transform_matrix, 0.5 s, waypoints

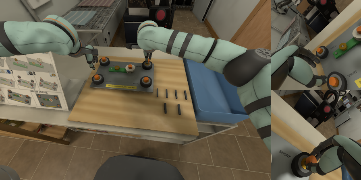R 652 12 82, 0 0 -100, 98 -18 0, 15, tips 12 23 104, 18 51 105, 4 50 105. L 529 249 138, 0 0 -100, -98 -18 -1, 33, tips 13 -17 104, 18 -62 105, 3 -62 106. Base. Head 7 42. Camera 195 12 445, 56 9 -82, 12 -99 -3
right matrix: 0.177 0.984 -0.002 0.652 0.984 -0.177 0.003 0.012 0.002 -0.002 -1.000 0.082; gripper: 0.015; thumb: 0.012 0.023 0.104; index: 0.018 0.051 0.105; middle: 0.004 0.050 0.105
left matrix: 0.175 -0.985 0.005 0.529 -0.985 -0.175 0.004 0.249 -0.003 -0.005 -1.000 0.138; gripper: 0.033; thumb: 0.013 -0.017 0.104; index: 0.018 -0.062 0.105; middle: 0.003 -0.062 0.106
base: 0.000 0.000 0.000
head: 0.127 0.730

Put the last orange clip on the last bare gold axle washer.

right matrix: 0.177 0.984 -0.001 0.652 0.984 -0.177 0.002 0.012 0.002 -0.001 -1.000 0.073; gripper: 0.000; thumb: 0.013 0.033 0.102; index: 0.017 0.045 0.104; middle: 0.003 0.046 0.104
left matrix: 0.175 -0.985 0.005 0.529 -0.985 -0.175 0.005 0.249 -0.004 -0.006 -1.000 0.138; index: 0.019 -0.062 0.105
